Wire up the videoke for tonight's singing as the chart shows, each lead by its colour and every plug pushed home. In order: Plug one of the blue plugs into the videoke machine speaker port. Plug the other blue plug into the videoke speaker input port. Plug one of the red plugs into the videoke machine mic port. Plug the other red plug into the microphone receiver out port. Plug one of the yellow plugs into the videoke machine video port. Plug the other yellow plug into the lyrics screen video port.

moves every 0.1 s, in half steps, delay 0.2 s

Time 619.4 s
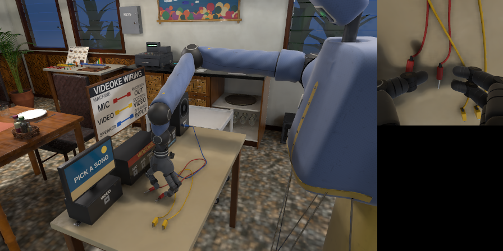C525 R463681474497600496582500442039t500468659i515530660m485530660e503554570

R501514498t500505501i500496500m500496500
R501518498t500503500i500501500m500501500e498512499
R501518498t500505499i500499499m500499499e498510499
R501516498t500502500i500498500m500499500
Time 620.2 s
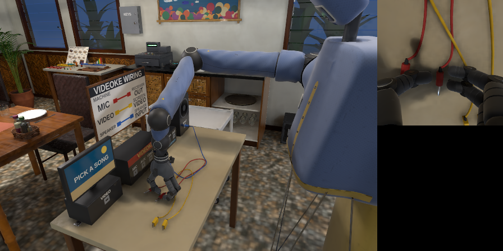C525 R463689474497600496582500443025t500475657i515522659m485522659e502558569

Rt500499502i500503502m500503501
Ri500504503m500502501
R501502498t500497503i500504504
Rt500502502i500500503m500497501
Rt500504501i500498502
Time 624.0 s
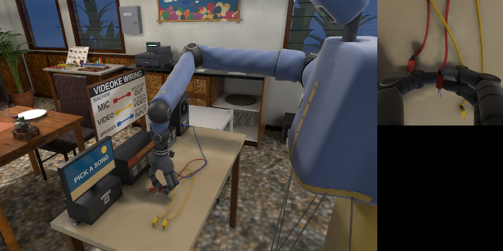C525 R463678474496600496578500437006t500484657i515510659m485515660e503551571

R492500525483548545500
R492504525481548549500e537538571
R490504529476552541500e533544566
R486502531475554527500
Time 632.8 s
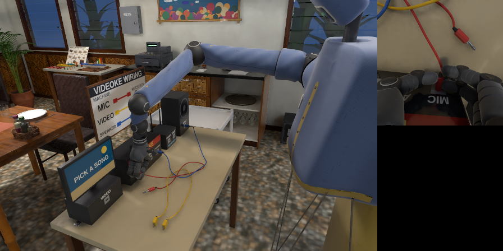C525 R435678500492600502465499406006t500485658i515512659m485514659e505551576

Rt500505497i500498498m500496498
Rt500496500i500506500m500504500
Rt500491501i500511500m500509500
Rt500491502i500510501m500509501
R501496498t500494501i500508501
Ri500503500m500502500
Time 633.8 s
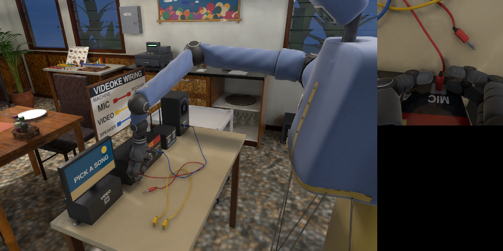C525 R435678500492600502464499407025t500475658i515524660m485523660e505551576

R505474496
R509466493502498501500
R518460485503488499500
R526460476501476503500
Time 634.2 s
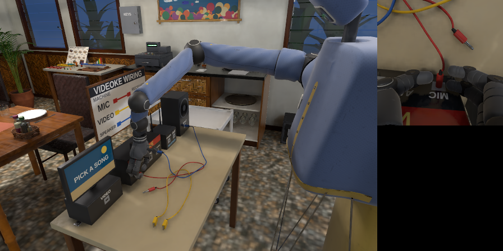C525 R436673500491600503466500406025t500475658i515523660m485523660e506548576

R527466470499460518500e516470523
R530478464499448530500e524472537
R531486458504442533500
R530494453507440523500
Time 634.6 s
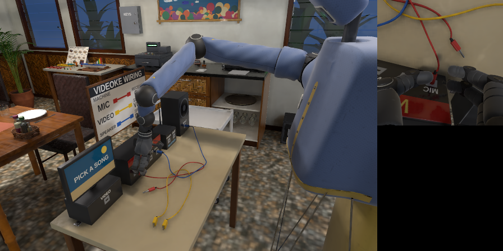C525 R441667494480598499492498400025t500475658i515523660m485523660e509541581

R526500448511440502500
R522504450514442480500
R519508456513444466500e469488431
R518516462510450464500e468496428
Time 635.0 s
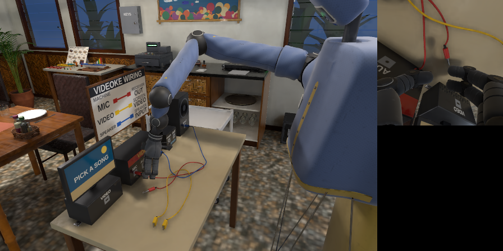C525 R446668484478597496536504407025t500475658i515523660m485523660e508538576

R513528473504460477500e476510449
R511534485501472491500
R507520495501486498500
hold
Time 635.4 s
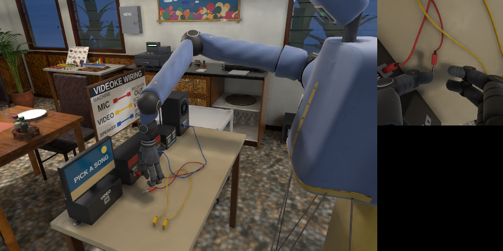C525 R450673478496600496563500422025t500475658i515523660m485523660e503538566

hold
hold
R500508507500510500500t500498500i500502500m500503500
R503520518500520500500
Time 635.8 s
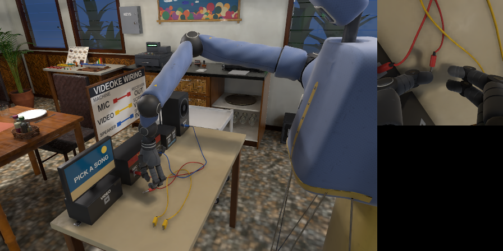C525 R450674478496600497564500423025t500475658i515523660m485523660e503538565

R503526523500524500500t500498500m500502500
R502526520500524500500
R503528515500524500500
R503530511500524500500
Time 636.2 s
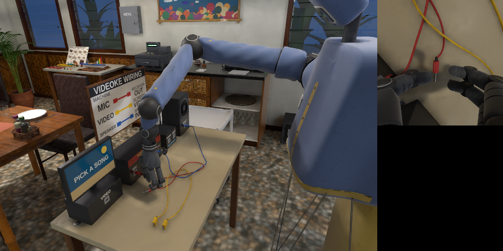C525 R450679483496600497551500414029t500473658i515525660m485525660e503544568

R503532506
R503532502502504501500e497522498
R501528498e497518498
R502520497e496518495
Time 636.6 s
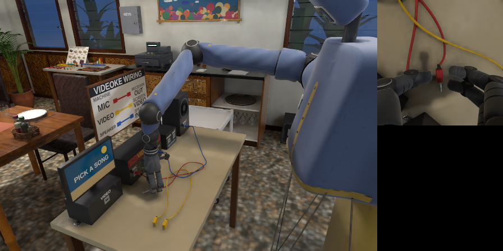C525 R450687485495600498542500409029t500473658i515525660m485525660e503549569

R501510498e499512502
Rt500499500e501508503
hold
Ri500501502
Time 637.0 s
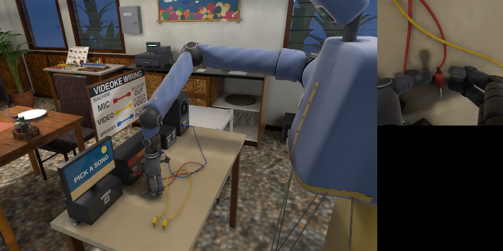C525 R450689484495600498542500409029t500473658i515525659m485525660e502551569

Rt500504501i500498502m500496501
Rt500505500i500497501m500495500
Ri500496501m500495500
Rt500504500i500496501m500495500
Ri500496501m500495500
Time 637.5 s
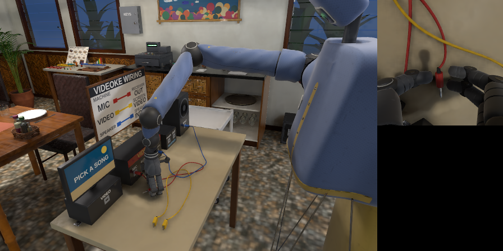C525 R450689484495600498541500409023t500477658i515523659m485522660e502551569

Ri500497501m500495500
R503504499500500500500t500503500i500496501m500495500
Rt500503500m500495500
Rt500499500i500497501m500499500
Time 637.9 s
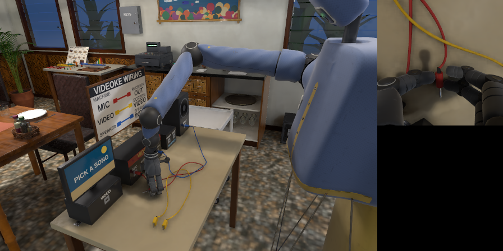C525 R450689485495600498541500409016t500479658i515519659m485516660e502551569

Ri500497501m500501500
Ri500496501
hold
Rt500499501i500497501
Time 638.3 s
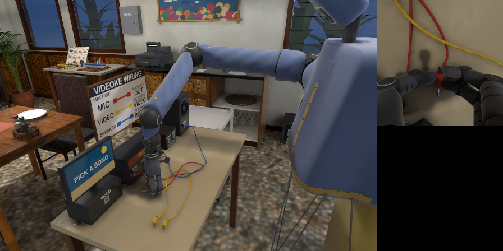C525 R450689484495600498541500409013t500480658i515515659m485515660e502551569

Ri500497501
Ri500497501
Ri500497501
Rt500506498i500498499m500496498
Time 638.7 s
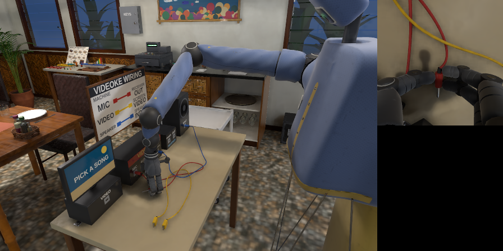C525 R450689484495600498541500409012t500479658i515512659m485515660e502551569

Rt500512495i500494497m500491496
R502502501t500516492i500490495m500487494
R503494499m500488494
R503484499t500514493i500489495m500488494
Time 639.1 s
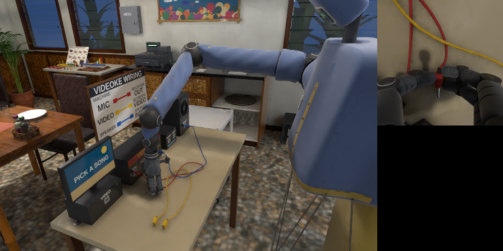C525 R450689484495600498541500409007t500483657i515511658m485514659e502551569

R501474498m500488494
R501466498m500487494
R502460497t500514492i500488494
R501460498e503476502
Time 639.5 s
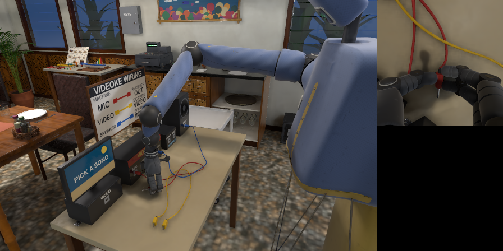C525 R450686485495600498541500409006t500484657i515511659m485514660e503548570

R501474498500500500500e502484501
hold
hold
R501498498
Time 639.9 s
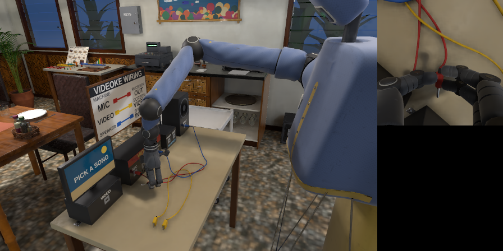C525 R450680485495600498541500409006t500484658i515510659m485513660e504544570

R502494501
R508478514
R516466532501500503500
R527470565500500516500
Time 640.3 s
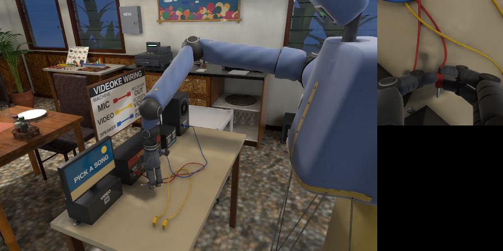C525 R451679485495600498541500409006t500484658i515510659m485513660e505543572

R539486588500502532500e565488615
R545498598499508546500e579500627
R543502592497514552500e582518622
R545504589497518552500e580534612
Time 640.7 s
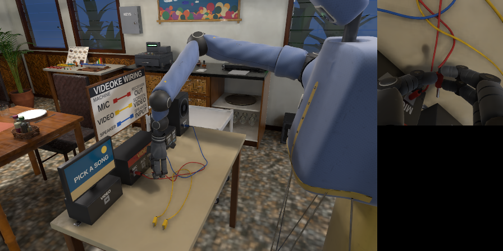C525 R457675503474597498538508408006t500484658i515510659m485513660e517540593

R547506590498520550500e583546607
R550506597499522541500e584546598
R552506602500524528500e587538588
R549504603499524513500e585524577
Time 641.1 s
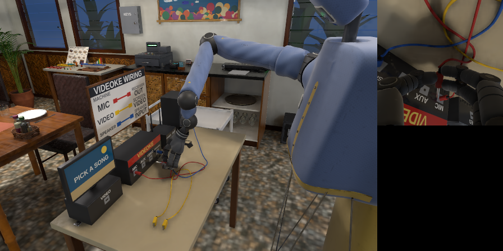C525 R465676521445584501523516404006t500484658i515510659m485513660e534547615

R547502602498524503500e586516571
R545498601495526488500e591524570
R545498601492526474500e589510561
R542496599487526462500e573484545
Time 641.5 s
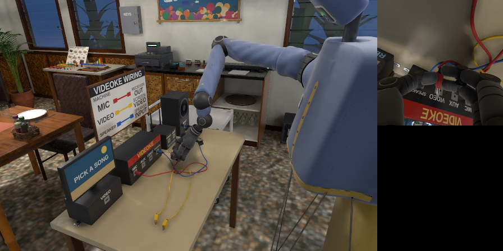C525 R475677544440579510504516401006t500484658i515510659m485513660e553551630

R536494593485526454500e561470534
R534492589481526449500e546472520
R534494589479528448500
R529494593481532457500
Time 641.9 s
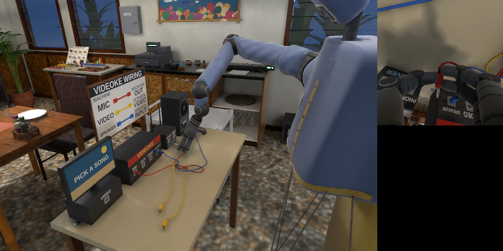C525 R486677567471595509486505401006t500484658i515510659m485513660e567547639

R521496595485534466500
R500506579492528479500e514506508
R481512552498518492500e496506500
R481508524e490506497
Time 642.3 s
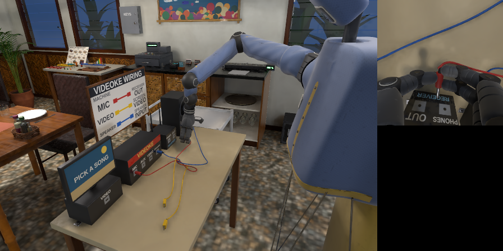C525 R490677586495600501465499406006t500484658i515511659m485513660e575547642

R493500508503504499500e493500496
Re497502498
hold
hold
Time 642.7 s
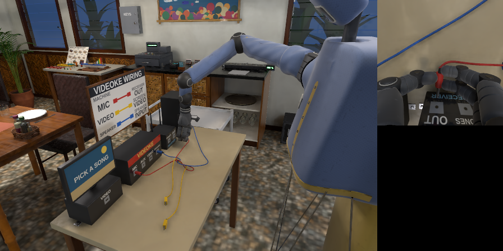C525 R487679590496600501461500408006t500484658i515511659m485513660e573547642

R490496501500498500500
R480494507
R479494508500498500500
R483496506500496500500
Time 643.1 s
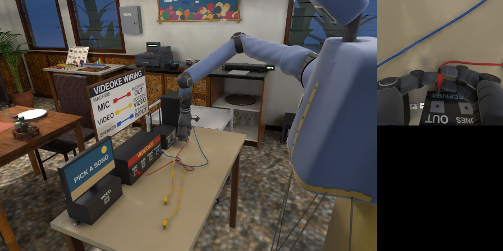C525 R486678590496600501461500408006t500484658i515511659m485513660e572547641

R486496504
R489496503
R491496504500500500500
R491496504
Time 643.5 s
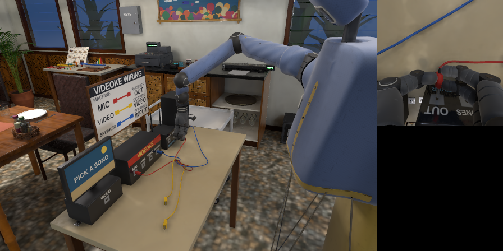C525 R482678592497600501463500407006t500484658i515511659m485513660e570547640

hold
hold
hold
hold
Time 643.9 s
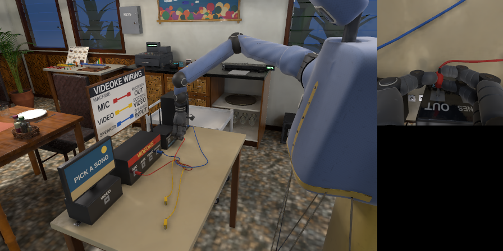C525 R480678593497600501463500407006t500484658i515510659m485513660e570547640

hold
hold
hold
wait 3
R495496501
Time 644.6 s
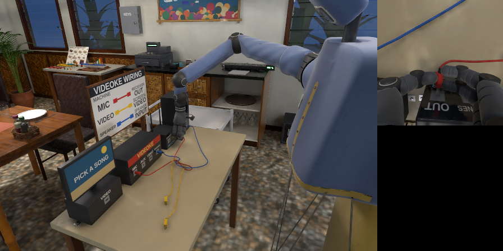C525 R480678593497600501463500407006t500484658i515511659m485513660e570547640

R486496504
R484496504
R485496505e486496492
R488496505e488496493
